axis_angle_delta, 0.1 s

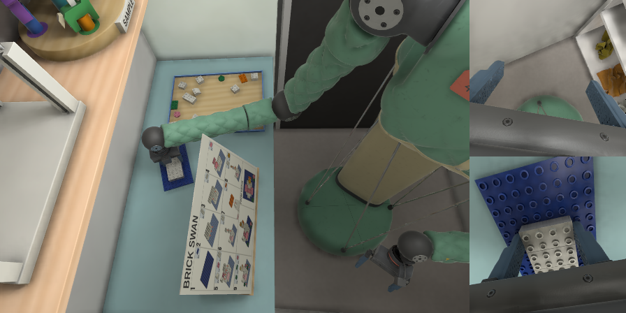R 483 -719 26, 0 0 -100, -81 58 0, 62. L 361 145 -12, 50 0 -86, 0 -100 1, 110. Base. Camera 595 -147 1049, -26 -33 -91, -62 77 -11

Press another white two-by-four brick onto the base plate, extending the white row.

right position: 0.0 0.1 -0.4; rotation: 0.79 0.53 -0.31 0.2; gripper: 5.2
left position: 0.0 -0.1 0.0; rotation: 0.99 -0.14 0.01 0.1
base: 0.0 0.0 0.0
